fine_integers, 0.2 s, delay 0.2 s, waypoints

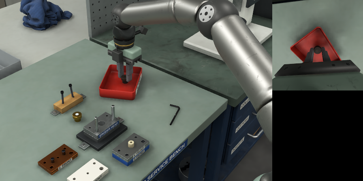R 698 -230 33, 0 -1 -100, -100 0 0, 27. Camera -35 583 741, 53 -63 -58, -77 -64 0
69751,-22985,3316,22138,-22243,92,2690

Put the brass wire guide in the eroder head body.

69752,-22984,3916,22161,-22236,13,3790
